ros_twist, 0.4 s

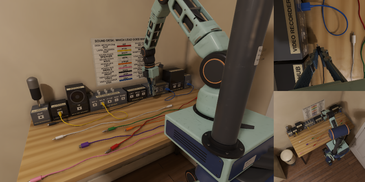R 540 -88 62, 4 -17 -99, -98 -18 -1, 12. Base. Camera -237 444 437, 82 -43 -36, -47 -88 -2

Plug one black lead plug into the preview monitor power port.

twist: {linear: {x: -0.015, y: -0.187, z: 0.044}, angular: {x: 0.00, y: 0.01, z: 0.68}}
gripper: {position: 0.000}
cmd_vel: {linear: {x: 0.000, y: 0.000}, angular: {z: 0.000}}
